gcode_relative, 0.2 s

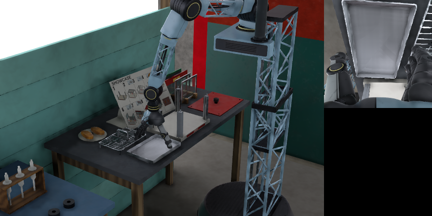R 363 531 60, 0 0 -100, 99 -13 0, 152, tips 0 -102 171, 30 98 173, 0 99 173, -30 98 173. Base. Camera -816 2552 1275, 45 -80 -40, -87 -49 0

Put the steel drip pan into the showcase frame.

G4 P0
